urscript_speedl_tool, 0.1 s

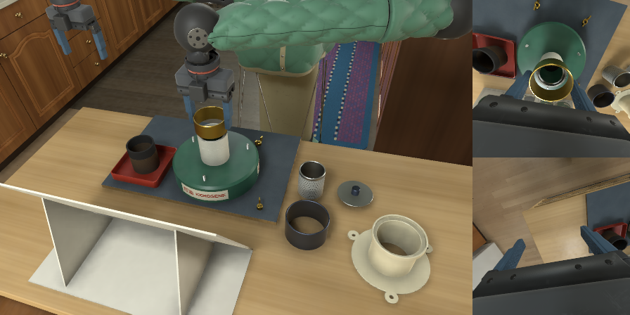R -439 439 917, 0 100 0, 94 0 -34, 110. L -87 486 647, 0 100 0, 94 0 -34, 74. Camera 663, -4 68 73, 100 6 0

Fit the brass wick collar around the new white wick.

speedl(in_tool([0.000, -0.002, 0.001, 0.00, 0.00, 0.00]), a=5) # right
rq_move(0) # right
speedl(in_tool([-0.001, -0.002, 0.063, 0.00, 0.00, 0.00]), a=5) # left
rq_move(105) # left
